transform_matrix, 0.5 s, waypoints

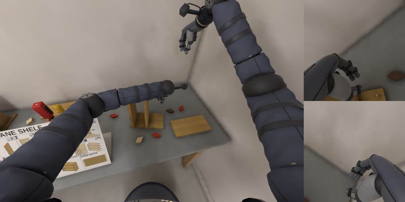R 696 -168 445, 1 0 -100, 97 25 1, 21, tips 15 29 125, 24 64 125, 6 65 126, -10 40 66, -22 39 60. L 611 -57 159, 1 0 -100, -97 -23 -1, 15, tips 16 -32 125, 23 -62 125, 6 -62 125, -10 -41 66, -21 -39 59. Base. Head 0 47. Camera 129 0 670, 68 0 -73, 0 -100 0
right matrix: -0.246 0.969 0.006 0.696 0.969 0.246 0.001 -0.168 0.000 0.006 -1.000 0.445; gripper: 0.021; thumb: 0.015 0.029 0.125; index: 0.024 0.064 0.125; middle: 0.006 0.065 0.126; ring: -0.010 0.040 0.066; little: -0.022 0.039 0.060
left matrix: 0.231 -0.973 0.007 0.611 -0.973 -0.231 -0.002 -0.057 0.004 -0.006 -1.000 0.159; gripper: 0.015; thumb: 0.016 -0.032 0.125; index: 0.023 -0.062 0.125; middle: 0.006 -0.062 0.125; ring: -0.010 -0.041 0.066; little: -0.021 -0.039 0.059
base: 0.000 0.000 0.000
head: 0.000 0.821

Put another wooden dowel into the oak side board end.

right matrix: -0.246 0.969 0.004 0.697 0.969 0.246 0.001 -0.168 0.000 0.005 -1.000 0.444; little: -0.021 0.039 0.060
left matrix: 0.059 -0.998 0.000 0.616 -0.998 -0.059 0.004 -0.030 -0.004 -0.001 -1.000 0.280; index: 0.023 -0.061 0.125
